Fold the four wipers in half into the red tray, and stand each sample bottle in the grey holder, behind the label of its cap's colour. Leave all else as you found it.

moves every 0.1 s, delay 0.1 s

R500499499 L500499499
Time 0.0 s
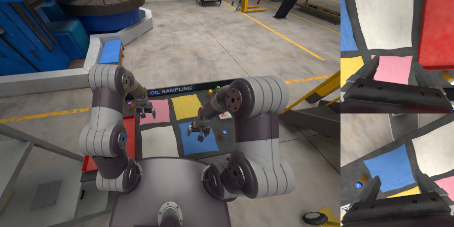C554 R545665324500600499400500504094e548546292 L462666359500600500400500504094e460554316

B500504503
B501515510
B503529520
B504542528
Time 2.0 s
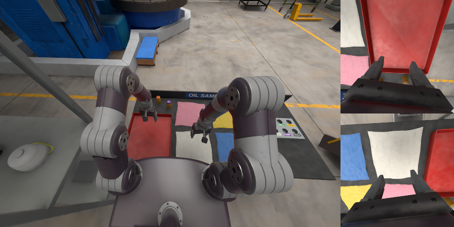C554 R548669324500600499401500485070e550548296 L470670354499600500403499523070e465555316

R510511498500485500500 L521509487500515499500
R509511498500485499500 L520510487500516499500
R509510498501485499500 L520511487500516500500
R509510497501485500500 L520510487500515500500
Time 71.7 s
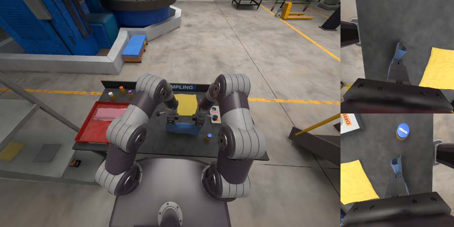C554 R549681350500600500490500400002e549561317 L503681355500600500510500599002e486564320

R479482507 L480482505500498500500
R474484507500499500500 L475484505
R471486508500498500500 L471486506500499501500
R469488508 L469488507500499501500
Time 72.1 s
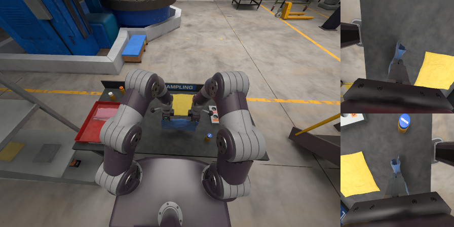C554 R540673354501600500493500400002e543558315 L494673357500600500508500600002e478559319

R468490509500499501500 L469490507
R469494508 L470494507500499500500
R470497507 L471497507
R471499507 L471499507
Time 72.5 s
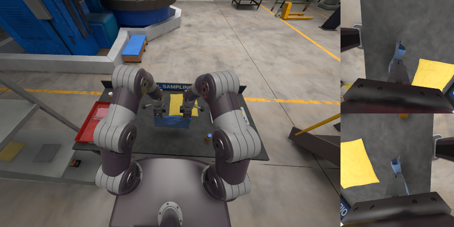C554 R527670358500600499494499400002e536560315 L481670360500600500506500600002e470557320

R471499507 L471499507
R471500507 L472499507
R471499507 L472499507
R473499506 L473499506
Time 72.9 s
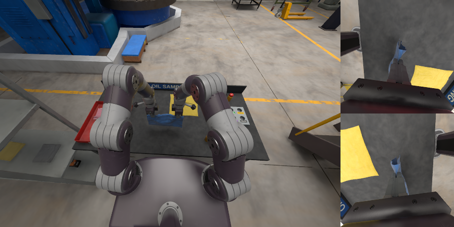C554 R514670361500600499494499400002e530563316 L468670364500600500506500600002e463558321

R475499505 L475499506
R479499504 L479499505
R485499503 L484499504
R492500501 L492499501
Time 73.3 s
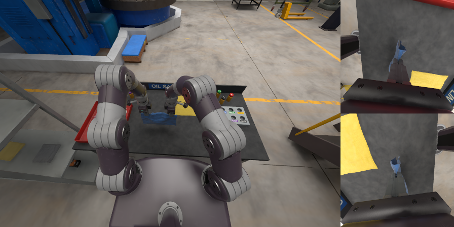C554 R504670364500600499494499400002e525566317 L458670366500600500506500600002e458559323

hold
R501499499 L501499499
hold
hold
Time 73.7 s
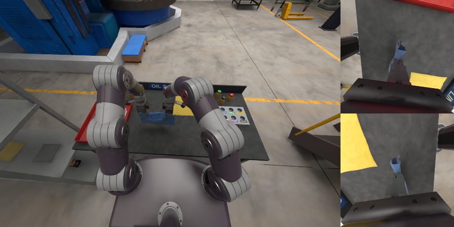C554 R502670364500600499494499400002e524566317 L456670367500600500506500600002e457559323

hold
L502499499
R502499498
hold
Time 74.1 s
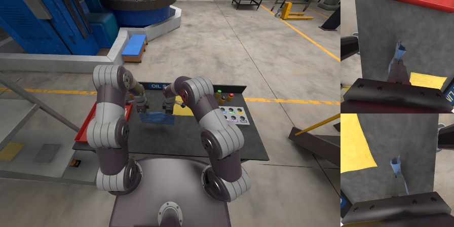C554 R503670364500600499494499400002e525566317 L457670367500600500506500600002e458559323

hold
hold
hold
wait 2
B500503500
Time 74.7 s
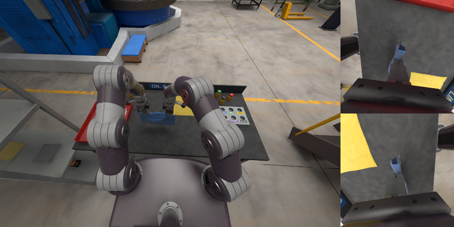C554 R503670364500600499494499400002e525566317 L457670367500600500506500600002e458559323

B500511500
B499521499
B498530499
B498539499
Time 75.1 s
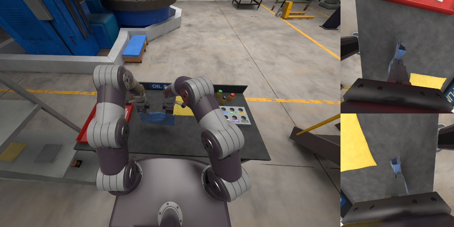C554 R502670364499600499494499400002e521566317 L456670367499600500506500600002e454559322

R497499499 B498547499
B498553498
B498558498
B498563498
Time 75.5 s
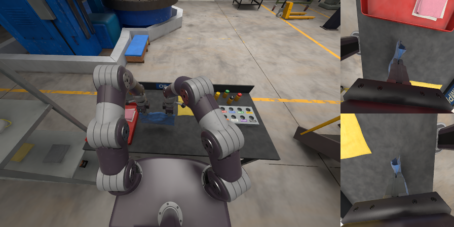C554 R503670364500600499494499400002e521566317 L457670367500600500506500600002e454559323

B497566498
B497567498
B497566498
B497565498
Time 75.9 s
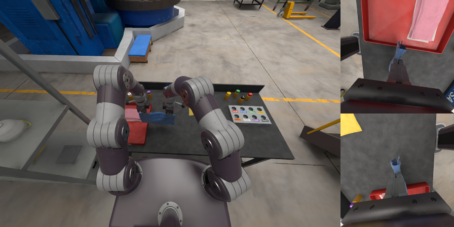C554 R503670364500600499494499400002e521566317 L457670367500600500506500600002e454559323

B497562498
B498558498
B498552498
B498545499
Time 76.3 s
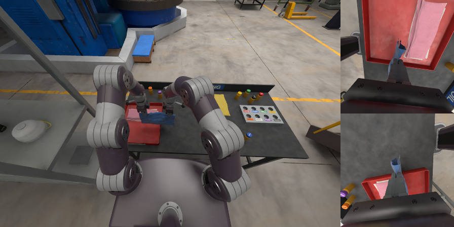C554 R503670364500600499494499400002e523566317 L457670367500600500506500600002e456559323

B498537499
L503498498 B499528499
B499519499
B500509500
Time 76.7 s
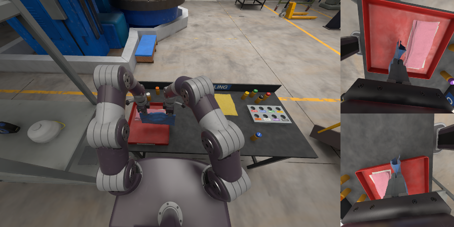C554 R504670364500600499494500400002e526566317 L458670367500600500506500600002e459559323

hold
hold
hold
hold
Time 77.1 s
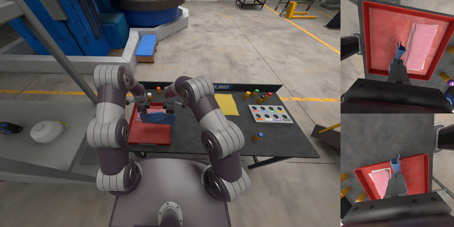C554 R503670364500600499494499400002e524566317 L457670367500600500506500600002e457559322

hold
hold
hold
hold
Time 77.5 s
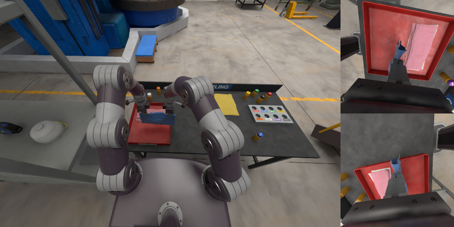C554 R503670364500600499494499400002e525566317 L457670367500600500506500600002e458559323

R497499503502500500500 L497499502502500500500
R492499507503499500500 L492499506503499500500
R486500512505498500500 L486501510505498500500
R483502515507498500500 L482502514507498501500
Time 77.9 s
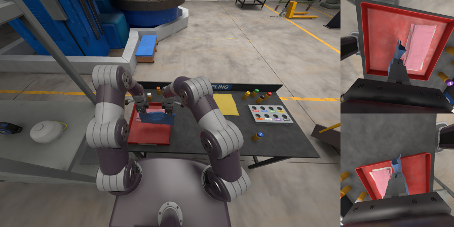C554 R499670367500600503495503400002e522568318 L453670369500600504505496600002e455559323

R482503515508499500500 L482503513507499501500
R482503514508499500500 L482504512507499501500
R483505512508500500500 L483505511508500502500
R483507511508500500500 L483506510508500502500
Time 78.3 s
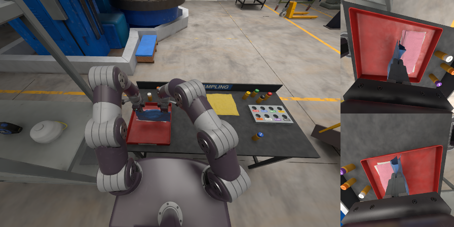C554 R491673374501599515496515401002e518572318 L445673375498599514504486599002e451561324

R483510509507500500500 L483509509507500502500
R483511508507500501500 L483512509507500502500
R486511505506500501500 L487511506506500502500
R491508503505500500500 L491508503505500502500
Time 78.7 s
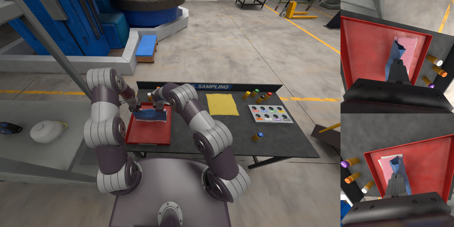C554 R484678378501597524496524403002e513578318 L438678379496597524504476597002e448565326

R496504501 L496503501
L500500499
hold
hold
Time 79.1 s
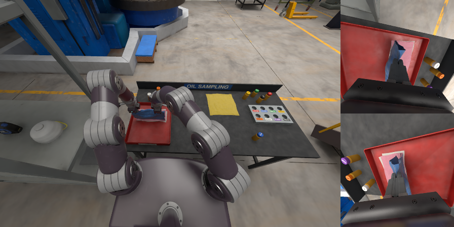C554 R483679378501597526497526404002e512579318 L437679380495596526505474596002e447566326

hold
hold
hold
hold
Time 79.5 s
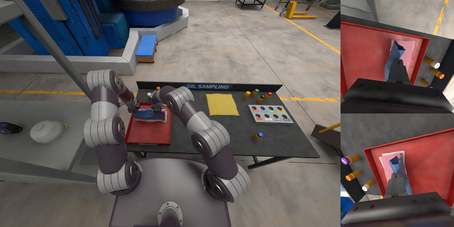C554 R483679378501597526497526403002e512579318 L437679380495596526505474597002e447566326

hold
hold
R501503498 L500503498
R501507497 L500507497
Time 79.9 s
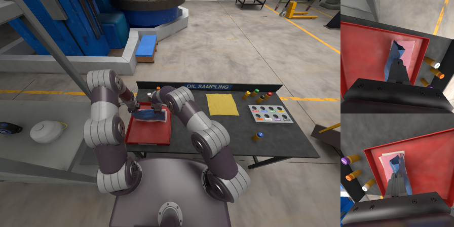C554 R483680378501597526497526403002e512579319 L437679380495596526505474597002e447566326

R501511495 L500511496
R500513494 L500513494
R500513492 L500513492501500500500
R501513490 L501513490
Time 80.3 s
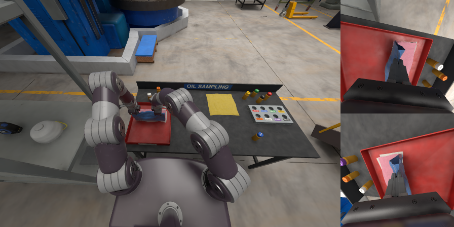C554 R483684376501597526497526403002e511582319 L436684378495596526505474597002e446569328

R501513487501499500500 L501513488502500501500
R500512486502499500500 L500512486503500501500
R500511486503500500500 L500511486503500501500
R500511486 L500510486502500501500
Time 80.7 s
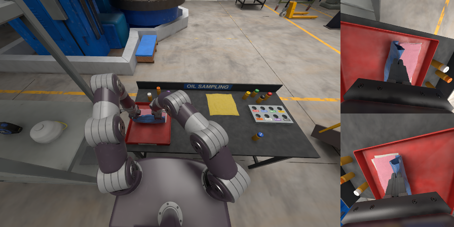C554 R483690371501596528497528404002e509584317 L436691373494596529505471596002e445572329

R500511485502500500500 L500511485502500501500
R501511485503500500500 L500511486502500502500
R501510486503500500500 L500510486503500502500
R500510486502500500500 L500510485503501501500
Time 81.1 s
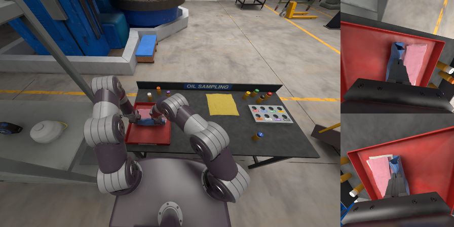C554 R482696365501595532497532405002e508586314 L436696367492594532506468595002e445575329

R500511485502500500500 L500510485503501501500
R500511486503500500500 L500511486502500501500
R500511486 L500511487502500501500
R501511486502500501500 L500511486503500501500
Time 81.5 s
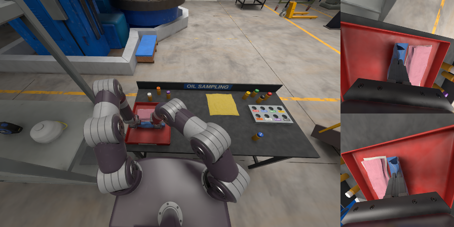C554 R482701359501594535497535406002e507589310 L436702361492593536507465593002e444579330

R501512486503500501500 L501511486503500501500
R501511486503500500500 L501511486502500501500
R501511487502500500500 L500511486502500502500
R500511486502500500500 L500511487
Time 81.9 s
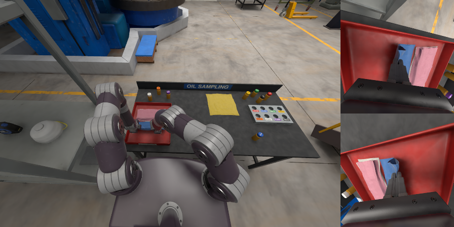C554 R482706354501592538497538408002e507594306 L436706356490592538508462592002e443585331

R500511486502500500500 L500511486502501501500
R500511486502500500500 L500510486503501501500
R500510486502500500500 L500509486
R501509488 L500509487502500501500
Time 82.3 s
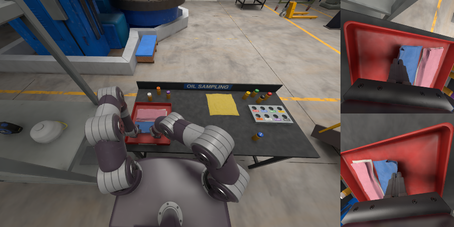C554 R482711349501591541497541409002e507599301 L435711351489590542509459591002e441591331

R501507490501500500500 L501507490
R501505492501500500500 L501505492501500501500
R500502495
hold
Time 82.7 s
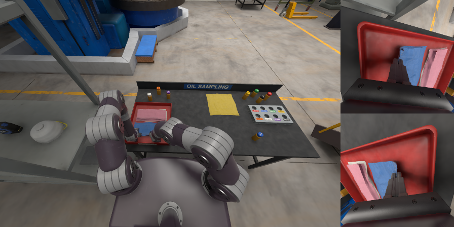C554 R482714345502591542497542409002e507602298 L435715347488590543510458590002e440595331

hold
L501499499
R501499499500500500522 L501499499500500500522
hold
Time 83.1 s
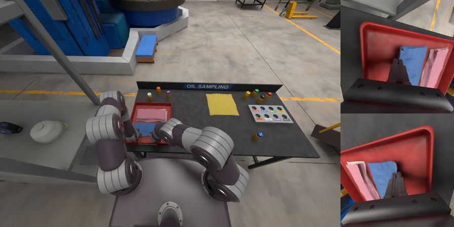C554 R482714345501591542497542409020e506602298 L435715347488590543510458590013e440595331

hold
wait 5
R501496497 L500496496500500501500
R501492494501500500500 L500492493
R500488493 L501487492
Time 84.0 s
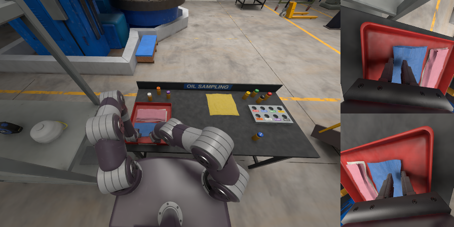C554 R482713344501591542497542409024e507600297 L435714346488590543510458590024e440593331

R501485493 L501484493
R501483495499500500500 L501483495499499500500
R501482496498500500500 L501482497497499500500
R501481498496500501500 L501480498496500499500
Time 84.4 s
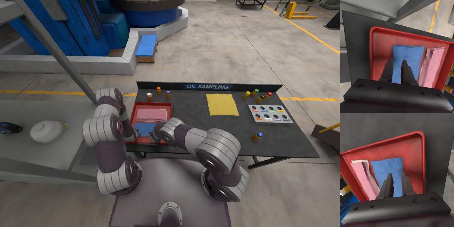C554 R482706342501591541497541409024e507593296 L435706344487590541509460591024e441586329

R501481498495500501500 L501480498495500499500
R501484498495500500500 L501484498496499499500
R501488498496500500500 L501488498497499499500
L500493499498499499500
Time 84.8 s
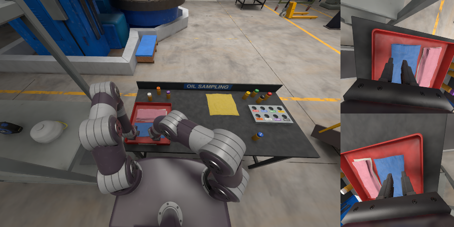C554 R482700342501593536497536407024e507585299 L435700343489593536508465593024e442577326

R501497499
hold
hold
L501499499
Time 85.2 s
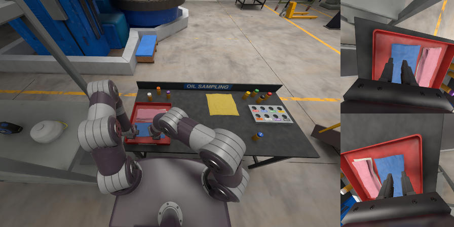C554 R482699342500594535497535406024e507584299 L435699343489593535507466594024e441576326

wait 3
R507496502498500500522 L506495502498500499522
R514492505495500500500 L513491505495500497500
R521489508493500500500 L520489508493500495500
R526488511492500499500 L524488511492500495500
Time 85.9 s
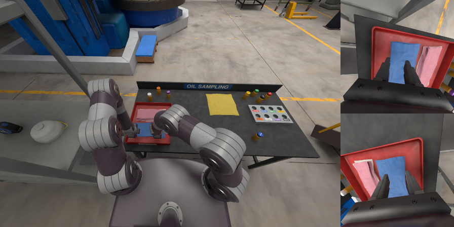C554 R487696344501596529497529404046e509580304 L440696345493595529506471596046e446572325

R529490513491500500500 L527490513491500496500
R530493514491500500500 L528493514491500496500
R527496514493500500500 L526495513493500497500
R523497512494500500500 L523496511494500498500
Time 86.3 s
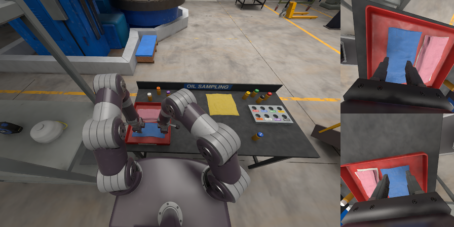C554 R497693349501599517497517402046e515574315 L450693351498598518504482598046e454569326

R521497511495500500500 L523497510494500498500
R519497510496500500500 L521498510495500499500
R517498509497500500500 L519498509497500500500
R517499508497500499500 L517498508497500500500
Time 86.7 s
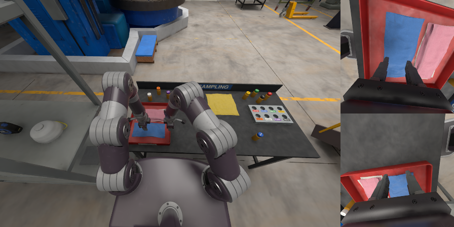C554 R507693354500600509496509400046e521573320 L459692356500600510504490599046e459569328

R519498510497500500500 L519498509497500499500
R524498514497500500500 L524499513497500499500
R529499517497500500500 L529500516497500500500
R531499519498500500500 L531499519498500500500
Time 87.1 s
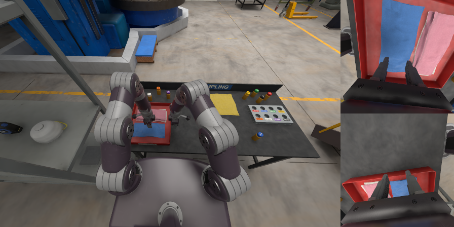C554 R515692359500600505496505400046e528575325 L468692361500600505504495600046e466572331

R531499519499500500500 L532499519498500500500
R531499519499500499500 L531499518498500500500
R530499519498500499500 L530499518
R530499519 L530499519499500499500
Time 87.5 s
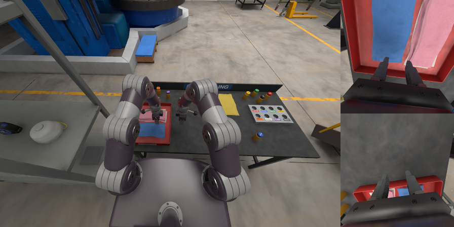C554 R529692369500600501497501400046e537578329 L482692370499600502504498600046e474577332

R529499519 L529499519
R528499518500500500500 L527499518499500500500
R525499516 L524499516
R520499514500500499500 L520499513
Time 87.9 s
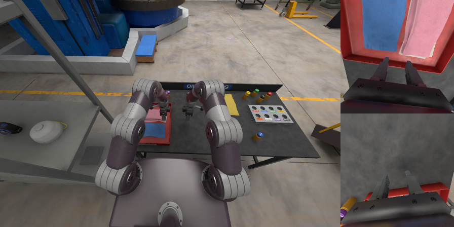C554 R540692376500600500497500400046e545581332 L493692378499600500504500600046e480583334

R514499510 L515500509
L507500504
L501499500
R499498499
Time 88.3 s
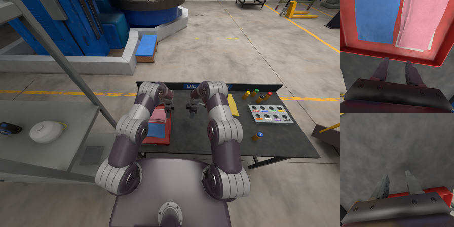C554 R545692380500600500497500400046e547583333 L498692381499600500504500600046e482586334

hold
hold
hold
L499499499
R499499499 L498499499
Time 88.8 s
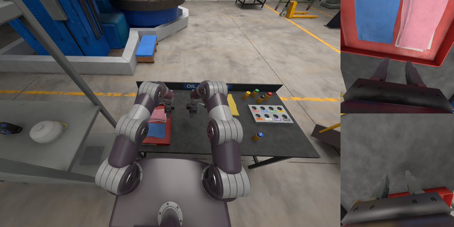C554 R545692380501600500497500400046e547583333 L498692381500600500504500600046e482586334

hold
hold
hold
B500499500
B503495500
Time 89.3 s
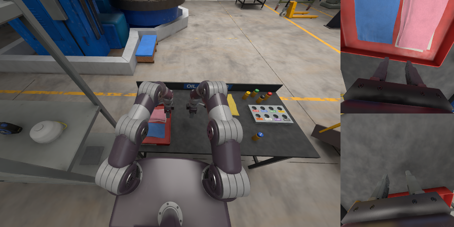C554 R545692380501600500497500400046e547583333 L498692381500600500504500600046e482586334

B506488500
B510480500
B514472500
B518465499
